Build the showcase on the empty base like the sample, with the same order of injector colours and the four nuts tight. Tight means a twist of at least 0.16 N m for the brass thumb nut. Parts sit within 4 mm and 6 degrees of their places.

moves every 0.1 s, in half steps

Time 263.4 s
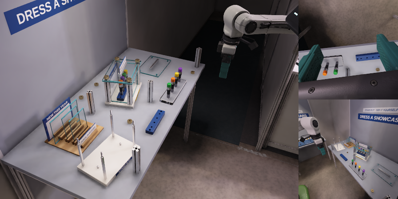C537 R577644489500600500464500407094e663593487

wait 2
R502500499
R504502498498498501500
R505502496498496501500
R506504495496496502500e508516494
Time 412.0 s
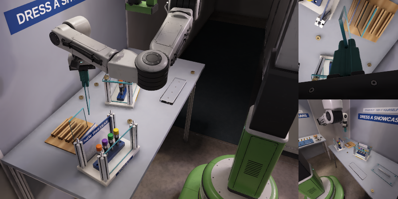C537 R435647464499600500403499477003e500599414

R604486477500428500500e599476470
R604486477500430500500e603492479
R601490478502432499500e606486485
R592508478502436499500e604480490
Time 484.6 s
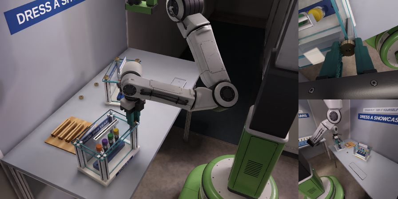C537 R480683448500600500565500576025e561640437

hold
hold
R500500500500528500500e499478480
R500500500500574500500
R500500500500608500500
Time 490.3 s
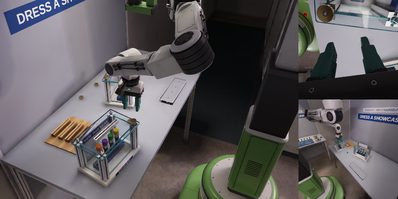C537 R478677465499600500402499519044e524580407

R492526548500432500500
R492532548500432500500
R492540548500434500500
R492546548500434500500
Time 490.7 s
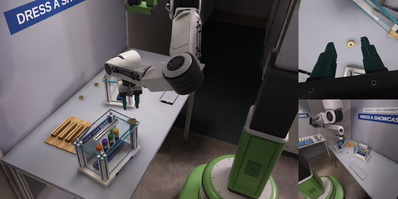C537 R476685475499600500405499470044e520599409

R493550550500432500500
R491552551500432500500
R492554548500432500500e507604548
R492556548500434500500
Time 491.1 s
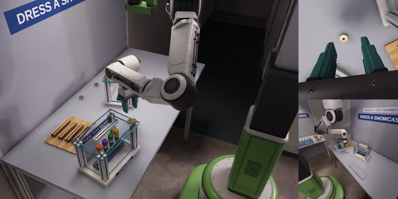C537 R474697486500600500431500428044e520620417

R492554548500436500500
R493546541500444500500
R496536533500454500500
R498520519500474500500
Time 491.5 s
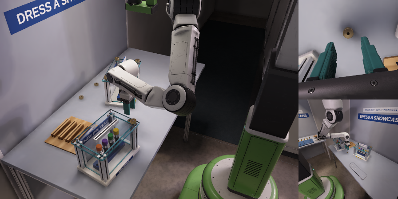C537 R473706494500600500462500407044e522637427

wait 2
R500498500500500500500
hold
R500504500
R499524498
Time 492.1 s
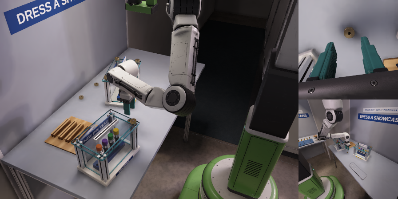C537 R473706494500600500464500407044e522638428

R497548499
R497564499
R497568499e509520518
R500560500
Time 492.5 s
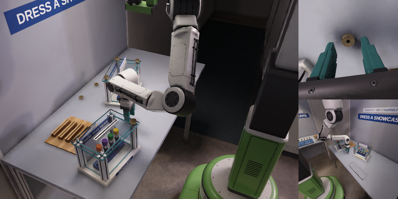C537 R472719494500600500464500407044e523641431

R502544499
R500524500
hold
hold
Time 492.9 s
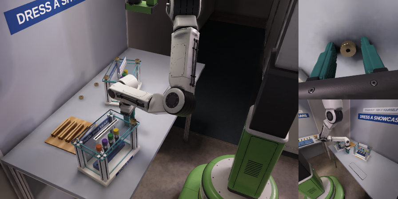C537 R472725494500600500464500407044e523643433

hold
R502498499500498500460
R500498500500500500460
R500500500500500500460
R500500500
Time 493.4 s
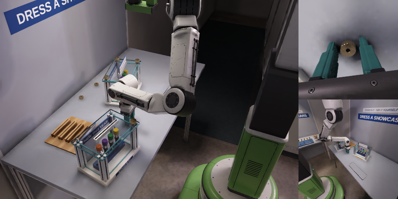C537 R472725494500600500464500407034e524643433

R500500500500500500461
hold
hold
hold
R500484500500496500500
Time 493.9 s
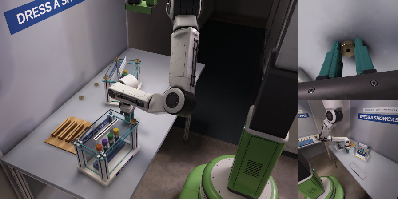C537 R472725494500600500464500407024e523643433

R498456496500492500500
R495432489500478500500
R489424481500456500500
R485426474500440500500
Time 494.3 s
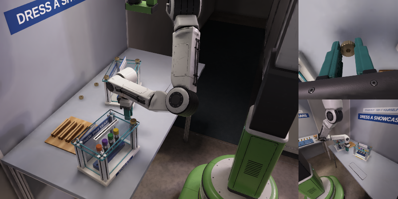C537 R471713492500600500481500402024e526641431

R484432472500434500500e537518518
R483438470500432500500e534524524
R483442470500432500500
R483442470500432500500e507510510
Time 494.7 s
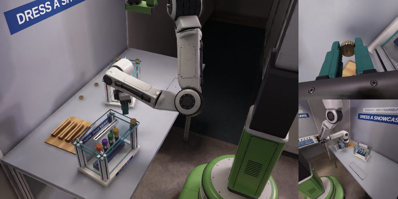C537 R467699485500600500530500405024e533645435

R483444470500432500500e487488486
R483444470500434500500e474468468
R482446471500434500500e470458461
R483450473500432500500e469452459
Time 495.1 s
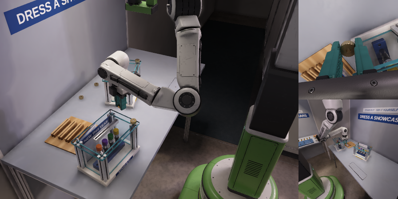C537 R464687479500600500572500431024e529640430

R483454470500432500500e472448460
R483458470500432500500e476444458
R483462470500432500500e477440460
R482466471500432500500e483450468
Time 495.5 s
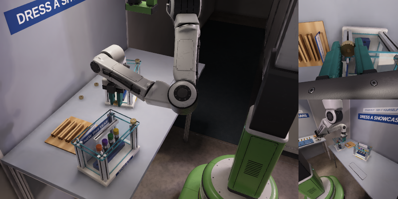C537 R460678473500600500597500474024e524628421

R484468472500432500500e489456477
R484474472500434500500e497478488
R483484470500434500500e505504502
R486502476500444500500e509520509
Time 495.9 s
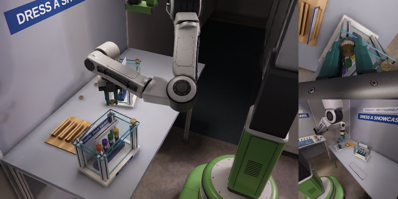C537 R456672467500600500597500523024e523624419

R490524485500464500500e511522513
R497530493500482500500
R499518498
hold
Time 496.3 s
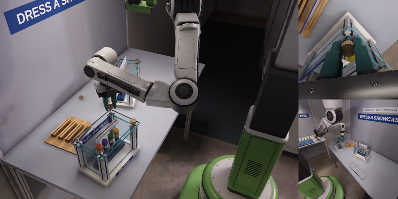C537 R455677465500600500591499540024e525627421

hold
hold
R500502500
R499506498499502503500
R499508498
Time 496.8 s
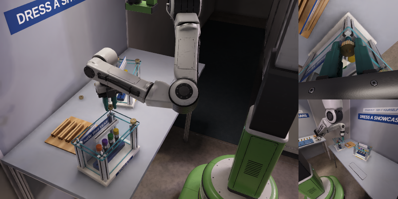C537 R455678465500600500592500540024e525628421

R499508498
R500508500
R500508500
R500508500
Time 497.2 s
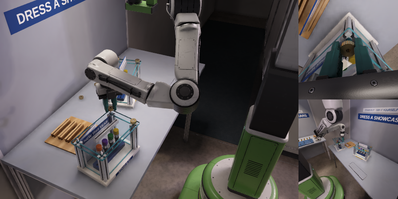C537 R455680464499600500592501539024e526628421

R500510500
R500510500
R500508500
R500506500
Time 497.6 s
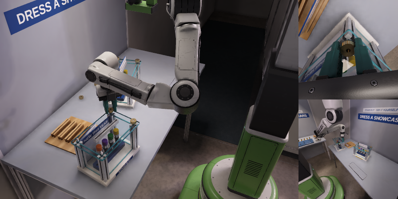C537 R455682464499600500592501539024e526629422

hold
hold
R500502500500548500500
R500502500500598500500e483448468
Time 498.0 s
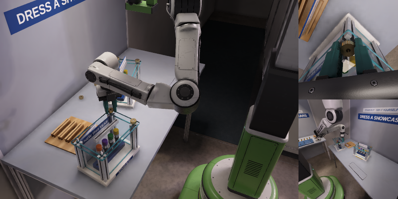C537 R455682465499600500596500527024e526628421

R499502498498620501500
R499502498498620501500
R499502498498620501500e474436473
R500502500498622501500
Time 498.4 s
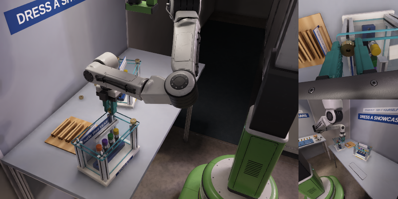C537 R455682465500600501583501444024e521615414

R500502500498622501500
R500502500498622501500
R500502500498622501500e470444488
R500502500498622501500
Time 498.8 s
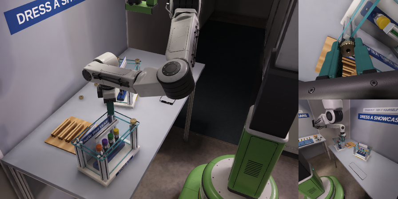C537 R455682465499600500509500400024e515603411

R499502498498620501500
R499502498498620501500
R500502500498620501500e470450497
R500502500498622501500
